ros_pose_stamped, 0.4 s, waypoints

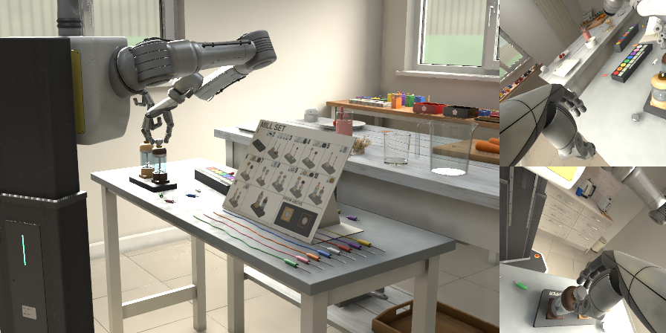R 478 -1 173, 0 0 -100, -57 82 0, 30, tips 15 27 135, 26 74 136, 7 73 135, -11 47 60. L 702 235 221, -3 -1 -100, -53 85 0, 61, tips 12 -12 134, 25 -89 135, 7 -89 135, -11 -44 71. Base. Camera -1281 -1116 529, 89 39 -22, 40 -92 0
right_pose: {position: {x: 0.4777, y: -0.0015, z: 0.1728}, orientation: {x: 0.301, y: -0.953, z: 0.000, w: 0.002}}
right_gripper: {position: 0.0304}
right_thumb: {thumb_x: 0.0146, thumb_y: 0.0270, thumb_z: 0.1345}
right_index: {index_x: 0.0256, index_y: 0.0740, index_z: 0.1362}
right_middle: {middle_x: 0.0066, middle_y: 0.0730, middle_z: 0.1349}
right_ring: {ring_x: -0.0108, ring_y: 0.0471, ring_z: 0.0602}
left_pose: {position: {x: 0.7017, y: 0.2350, z: 0.2212}, orientation: {x: 0.278, y: -0.960, z: 0.003, w: 0.015}}
left_gripper: {position: 0.0607}
left_thumb: {thumb_x: 0.0123, thumb_y: -0.0123, thumb_z: 0.1341}
left_index: {index_x: 0.0253, index_y: -0.0893, index_z: 0.1351}
left_middle: {middle_x: 0.0069, middle_y: -0.0893, middle_z: 0.1353}
left_ring: {ring_x: -0.0107, ring_y: -0.0436, ring_z: 0.0711}
base: {forward: 0.0000, left: 0.0000, turn_left: 0.000}

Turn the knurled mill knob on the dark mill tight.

right_pose: {position: {x: 0.4771, y: -0.0024, z: 0.1726}, orientation: {x: 0.430, y: -0.903, z: 0.000, w: -0.001}}
right_thumb: {thumb_x: 0.0152, thumb_y: 0.0266, thumb_z: 0.1347}
right_index: {index_x: 0.0256, index_y: 0.0744, index_z: 0.1352}
right_middle: {middle_x: 0.0066, middle_y: 0.0735, middle_z: 0.1349}
right_ring: {ring_x: -0.0107, ring_y: 0.0436, ring_z: 0.0691}
left_pose: {position: {x: 0.7017, y: 0.2346, z: 0.2213}, orientation: {x: 0.278, y: -0.960, z: 0.003, w: 0.015}}
left_thumb: {thumb_x: 0.0121, thumb_y: -0.0125, thumb_z: 0.1341}
left_middle: {middle_x: 0.0069, middle_y: -0.0892, middle_z: 0.1354}
left_ring: {ring_x: -0.0107, ring_y: -0.0435, ring_z: 0.0712}
base: {forward: 0.0000, left: 0.0001, turn_left: 0.000}
